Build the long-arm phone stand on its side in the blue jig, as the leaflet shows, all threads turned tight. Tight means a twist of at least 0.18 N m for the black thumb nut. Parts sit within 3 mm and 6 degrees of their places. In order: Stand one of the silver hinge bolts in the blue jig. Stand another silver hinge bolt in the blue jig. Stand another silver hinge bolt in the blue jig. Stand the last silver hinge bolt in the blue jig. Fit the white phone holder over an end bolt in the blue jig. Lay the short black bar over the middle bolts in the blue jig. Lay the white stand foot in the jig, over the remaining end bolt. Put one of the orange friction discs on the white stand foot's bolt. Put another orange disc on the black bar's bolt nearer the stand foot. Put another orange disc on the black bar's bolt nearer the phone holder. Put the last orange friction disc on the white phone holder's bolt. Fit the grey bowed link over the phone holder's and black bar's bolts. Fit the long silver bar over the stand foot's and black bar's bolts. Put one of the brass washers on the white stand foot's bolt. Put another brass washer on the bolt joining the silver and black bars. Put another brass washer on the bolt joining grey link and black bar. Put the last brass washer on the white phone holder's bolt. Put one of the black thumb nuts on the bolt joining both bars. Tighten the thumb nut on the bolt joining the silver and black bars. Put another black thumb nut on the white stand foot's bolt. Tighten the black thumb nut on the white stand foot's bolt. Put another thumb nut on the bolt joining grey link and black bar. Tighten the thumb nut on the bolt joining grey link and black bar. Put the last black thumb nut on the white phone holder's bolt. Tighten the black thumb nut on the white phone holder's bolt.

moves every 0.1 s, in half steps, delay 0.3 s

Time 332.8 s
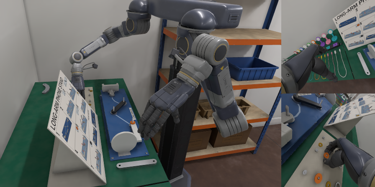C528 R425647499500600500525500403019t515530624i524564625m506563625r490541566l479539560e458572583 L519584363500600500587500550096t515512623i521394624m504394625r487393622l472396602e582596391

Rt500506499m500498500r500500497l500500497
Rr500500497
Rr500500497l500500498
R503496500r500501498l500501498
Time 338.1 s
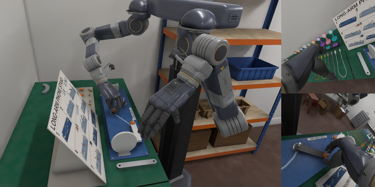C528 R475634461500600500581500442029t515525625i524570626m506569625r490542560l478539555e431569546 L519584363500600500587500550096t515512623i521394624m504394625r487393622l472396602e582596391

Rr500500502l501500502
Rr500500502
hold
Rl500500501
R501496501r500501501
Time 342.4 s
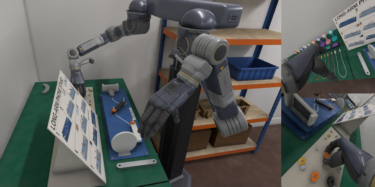C528 R421647517500600500541500409019t515530625i524563626m507564625r490540566l478539560e461570586 L519584364500600500587500550096t515512623i521394624m504394625r487393622l472396602e582596391

Rt501512497i499496499m499499499r500500497l501500498
Rt501511498
Rt501507499r500500497l501500497
Ri499495498r500500497
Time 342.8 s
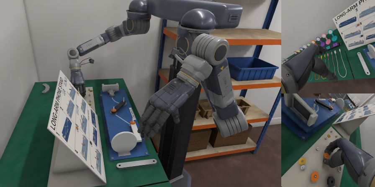C528 R421647517500600500541500409018t515529625i524562625m507561626r490540566l478539560e461570586 L519584363500600500587500550096t515512623i521394624m504394625r487393622l472396602e582596391

Rm500497499r500500497l500500498
Rt501507498r500500497l500500498
Rl500500498
R501498501t501508498i499495499r500501498l500501498
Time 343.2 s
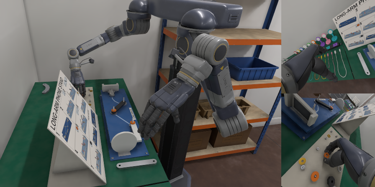C528 R421647517500600500541500409017t515531625i524562626m506562625r490540562l479539556e461570586 L519584364500600500587500550096t515512623i521394624m504394625r487393622l472396602e582596391

R501484501
R503466500500498500500t500508498r500501498l500501498
R512446495500490500500
R525434490500484500500r499501499l500501499
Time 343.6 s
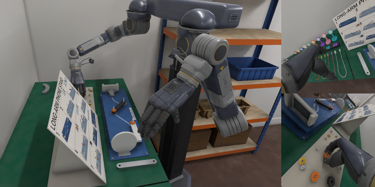C528 R421647517500600500541500409016t515531625i524562626m506562625r490541559l479540554e461570587 L519584364500600500587500550096t515512623i521394624m504394625r487393622l472396602e582596391

R547434478500480500500r499501499l500501499
R569440465500476500500t501509497i499494498e499474507
R583452459500474500500r500501499e497482503
R590464457500474500500m500497498r500501499e491486498
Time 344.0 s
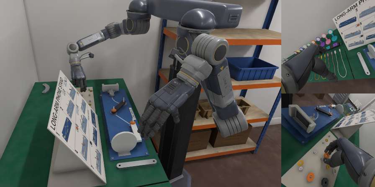C528 R425635515500600500549500413016t514531625i524562626m506562625r490542558l478541552e461562589 L519584364500600500587500550096t515512623i521394624m504394625r487393622l472396602e582596391

R594474455501474499500t501509498l500500499e482494490
R594480455500474497500e476498484
R594486452499474499500e469500478
R594492452500474500500e460506470
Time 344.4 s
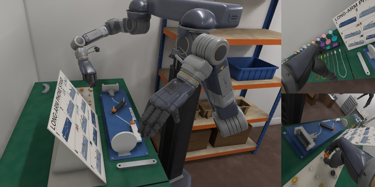C528 R443625506499600500565501424016t515531624i524562626m506562625r490543557l478542552e459559589 L519584364500600500587500550096t515512623i521394624m504394625r487393622l472396602e582596391

R595496454499474499500
R595500454499474499500
R587504457500476500500
R576508463500480500500
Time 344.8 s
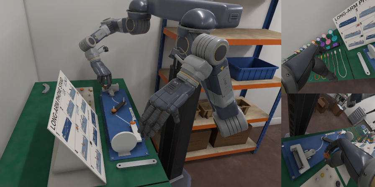C528 R461623497500600501578501437016t515531624i524562626m506562624r490543556l478542551e453559584 L519584363500600500587500550096t515512623i521394624m504394625r487393622l472396602e582596391

R558510474499484499500
R540510482499488499500
R521506492
hold
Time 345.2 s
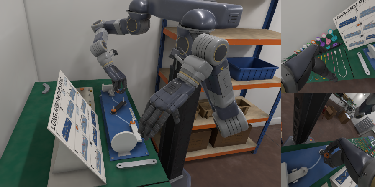C528 R481624487500600501588501453016t515531624i524562626m506562624r490543556l478542551e441563571 L519584363500600500587500550096t515512623i521394624m504394625r487393622l472396602e582596391

hold
hold
hold
hold
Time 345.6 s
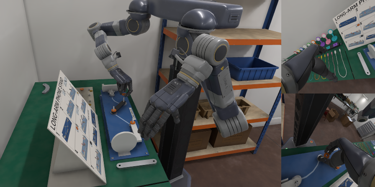C528 R486625485500600500590500457016t515531624i524562626m506562624r490543556l478542551e438565565 L519584363500600500587500550096t515512623i521394624m504394625r487393622l472396602e582596391

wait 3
R500506503
R500512506e507510507
R500512506
R500510506
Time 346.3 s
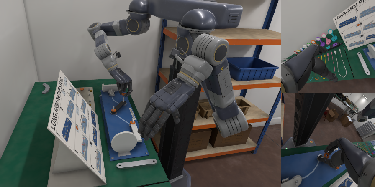C528 R486625485500600500590500457016t515531624i524562626m506562624r490543556l478542551e438565565 L519584363500600500587500550096t515512623i521394624m504394625r487393622l472396602e582596391

R500510503
R501508499
R503506497
R503506497
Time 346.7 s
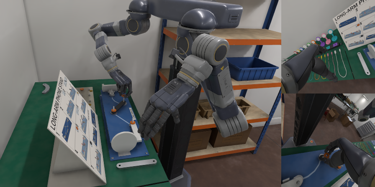C528 R486628485500600500590500457016t515531624i524562626m506562624r490543556l478542551e439566566 L519584363500600500587500550096t515512623i521394624m504394625r487393622l472396602e582596391

R503508500
R501506501
R501502501
hold
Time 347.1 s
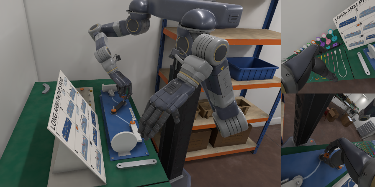C528 R486629485500600500590500457016t515531624i524562626m506562624r490543556l478542551e439567565 L519584363500600500587500550096t515512623i521394624m504394625r487393622l472396602e582596391

hold
hold
R501508501
R501518501t502509498i498494498m501498500
R500518503
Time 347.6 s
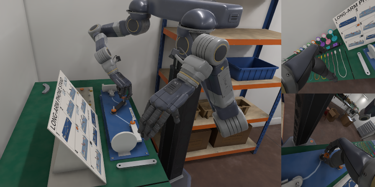C528 R486630485500600500590500457016t515531624i524562626m506562624r490543556l478542551e439568565 L519584363500600500587500550096t515512623i521394624m504394625r487393622l472396602e582596391

R500514503t501507499i499495499m500498500
Rt500502499i500498499m499499499
Rt500499500i501500500m499500499
Rt500498500i500502500m500502500
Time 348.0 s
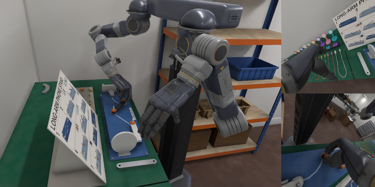C528 R486634485500600500590500457017t515531625i524562626m506562625r490543556l478542551e440569565 L519584363500600500587500550096t515512623i521394624m504394625r487393622l472396602e582596391

R501500501t500497500i500503500m500504500
Rt500496500i500505500m500505500
Ri500505500m500504500r500499502l501498504
Rr500498506l500499503
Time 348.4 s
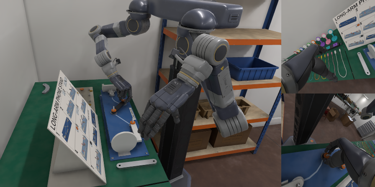C528 R486634485500600500590500457020t515529625i524563626m506563625r490543556l478542551e440569565 L519584363500600500587500550096t515512623i521394624m504394625r487393622l472396602e582596391

Rr500499505l501498506
Rl500500503
Rm501501501r500500502l500500503
Rr500500502l500500502
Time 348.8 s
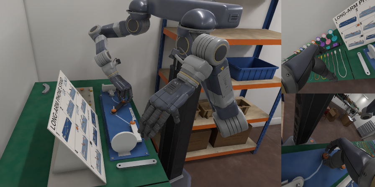C528 R486634485500600500590500457028t515525625i524569626m506568625r490541560l478540554e440569565 L519584363500600500587500550096t515512623i521394624m504394625r487393622l472396602e582596391

Rr500500502
Rr500500502
Rl501500501
R501496501
R501478501r500499501
R497460506l500500501
R480452520500506500500r500499501
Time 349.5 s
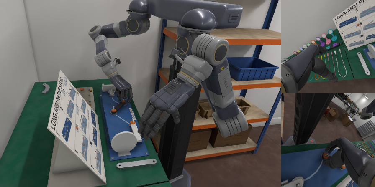C528 R486634485500600500590500457029t515525625i524569626m507569626r490541564l478539558e440569565 L519584363500600500587500550096t515512623i521394624m504394625r487393622l472396602e582596391

R459450533500512500500t500498500i500502500m500502500e530466556
R437462549500514500500e549468574
R424478558500516500500
R417490563500516500500
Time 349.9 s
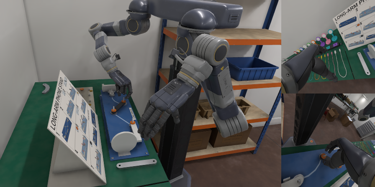C528 R482625487500600500589500454029t515525625i524569626m507569626r490540566l478539560e442563572 L519584363500600500587500550096t515512623i521394624m504394625r487393622l472396602e582596391

R416496564500516500500
R417502563501516501500e549488538
R416506561501516501500
R417510563501518499500
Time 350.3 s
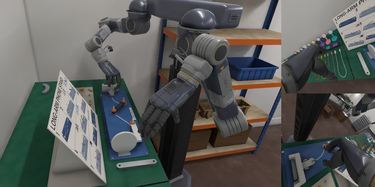C528 R468621498500600500584500445033t514523625i524571626m507571626r490540566l478539560e453558584 L519584364500600500587500550096t515512623i521394624m504394625r487393622l472396602e582596391

R417514563500518500500
R418520561501516501500
R420526560501516501500
R421532558501516501500
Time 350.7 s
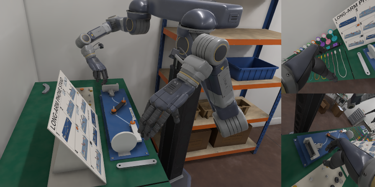C528 R446622514501600500574499433033t514523625i524571626m507571626r490540566l478539560e463555592 L519584363500600500587500550096t515512623i521394624m504394625r487393622l472396602e582596391

R425538556501516501500e494522492
R437544549501516501500
R447548541501514501500
R463542529501510501500
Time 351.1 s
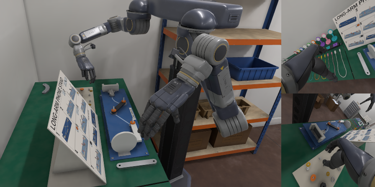C528 R430628525501600500567499425033t514523625i524571626m507571626r490540566l478539560e463557592 L519584364500600500587500550096t515512623i521394624m504394625r487393622l472396602e582596391

R478534518500508500500
R489518509
hold
hold
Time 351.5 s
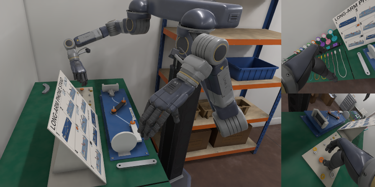C528 R417639535501600500558499419033t514523625i524571626m507571626r490540566l478539560e461563589 L519584364500600500587500550096t515512623i521394624m504394625r487393622l472396602e582596391

hold
hold
hold
R503512500500500503500
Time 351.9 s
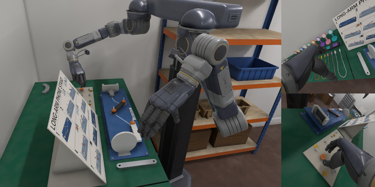C528 R416640535501600500557499418033t514523625i524571626m507571626r490540566l478539560e460564588 L519584364500600500587500550096t515512623i521394624m504394625r487393622l472396602e582596391

R503526500
R503528500
R503524500
R503518500
R501512501
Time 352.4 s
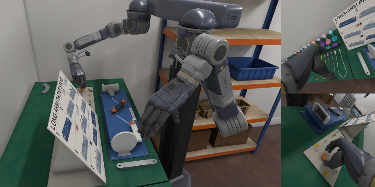C528 R416644535500600500557500418033t514523625i524571626m507571626r490540566l478539560e460566588 L519584364500600500587500550096t515512623i521394624m504394625r487393622l472396602e582596391

hold
hold
Rt501506500i500494500m500495500
Rt501507500m500494500
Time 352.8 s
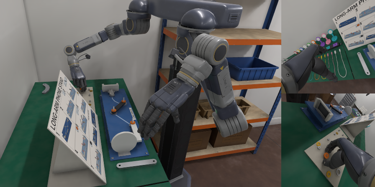C528 R416648535500600500557500418033t514523625i524571626m507571626r490540566l478539560e460567587 L519584364500600500587500550096t515512623i521394624m504394625r487393622l472396602e582596391

Ri500493500m500494500
Rt500505500i499493500m500494500
Rt500505500i500493500m500494500
Rt500500499i500497499m500494499
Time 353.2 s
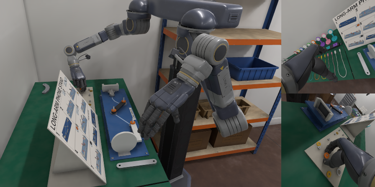C528 R416648535500600500557500418023t515528625i524566626m507566626r490540566l478539560e460567587 L519584364500600500587500550096t515512623i521394624m504394625r487393622l472396602e582596391

Rt500505498i499497498m499498498l501500499
Rt501511497i499496498m499498498r500500497l501500498
Ri499497499l501500497
Rt501508498r500500497
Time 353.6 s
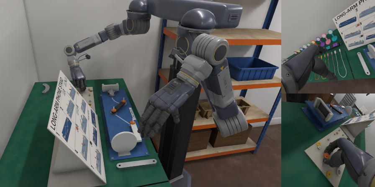C528 R416648535500600500557500418018t515528625i524561625m507561626r490540566l478539560e460567587 L519584364500600500587500550096t515512623i521394624m504394625r487393622l472396602e582596391

Rr500500497l500500498
Rr500500497l500500498
Rl500500498
Rr500501498l500501498
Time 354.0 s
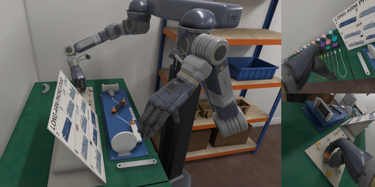C528 R416648535500600500557500418016t515531624i524562625m506563625r490540562l479539557e460567587 L519584364500600500587500550096t515512623i521394624m504394625r487393622l472396602e582596391

Rr500501498l500501498
Ri499495499m500497499
R503498500t500507498r500501498l500501498
hold
Rr500501499
Rt501508498r500501499
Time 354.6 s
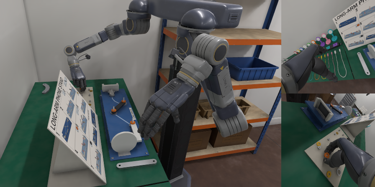C528 R416648535500600500557500418016t515531624i524562626m506563625r490541559l478541553e460567587 L519584364500600500587500550096t515512623i521394624m504394625r487393622l472396602e582596391

hold
R501490499m500496498
R501476499l500500499
R507456498500496500500t501509498m500496499r499501499
